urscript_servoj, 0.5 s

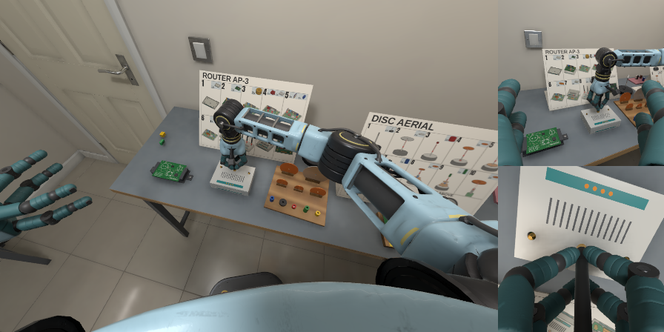R joints 68 8 -78 65 -114 88 152, 527 -13 916, 1 0 -100, 12 99 0, 1, tips 18 -8 129, 19 9 130, -19 5 130, -19 -5 129. L joints -27 16 59 140 -64 77 -134, 339 303 1181, 71 -70 -7, -70 -71 7, 112, tips 19 66 131, 19 -66 131, -19 -66 131, -19 66 131. Torso joints 766. Base. Camera 123 -9 1456, 58 -8 -81, -14 -99 0
servoj([1.1844, 0.1426, -1.3572, 1.1342, -1.9925, 1.5340, 2.6484]) # right
rq_move(252) # right
set_thumb([0.018, -0.008, 0.129]) # right
set_index([0.019, 0.009, 0.130]) # right
set_middle([-0.019, 0.005, 0.130]) # right
set_ring([-0.019, -0.005, 0.129]) # right
servoj([-0.4772, 0.2800, 1.0344, 2.4380, -1.1178, 1.3470, -2.3400]) # left
rq_move(0) # left
set_thumb([0.019, 0.066, 0.131]) # left
set_index([0.019, -0.066, 0.131]) # left
set_middle([-0.019, -0.066, 0.131]) # left
set_ring([-0.019, 0.066, 0.131]) # left
set_torso([0.766])
set_base([0.000, 0.000, 0.0000])

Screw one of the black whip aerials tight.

servoj([1.1723, 0.1566, -1.3507, 1.1537, -2.0188, 1.5320, 2.7997]) # right
rq_move(255) # right
set_thumb([0.019, 0.005, 0.123]) # right
set_index([0.019, -0.012, 0.118]) # right
set_middle([-0.019, -0.014, 0.118]) # right
set_ring([-0.019, 0.014, 0.117]) # right
servoj([-0.4764, 0.2822, 1.0312, 2.4396, -1.1212, 1.3438, -2.3372]) # left
set_base([0.000, 0.000, -0.0001])
